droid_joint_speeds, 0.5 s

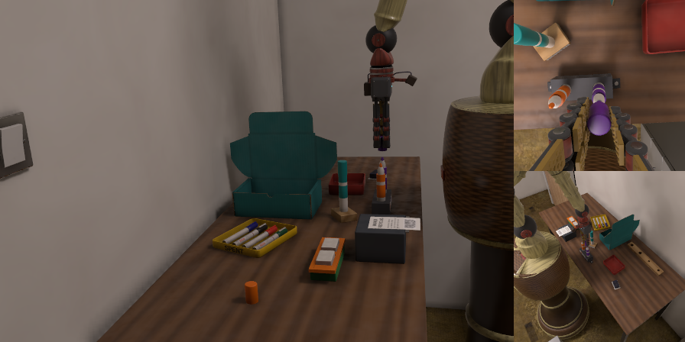R joints 11 -5 47 120 -1 18 -7, 359 -64 203, 0 0 -100, -6 -100 0, 23. Torso joints 366. Base. Camera 354 1453 531, 23 -94 -26, -97 -22 -7

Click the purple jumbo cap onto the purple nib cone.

[0.00, 0.17, 0.13, -0.10, -0.01, -0.20, 0.01, 0.92, 0.000, 0.000, 0.000, 0.000]
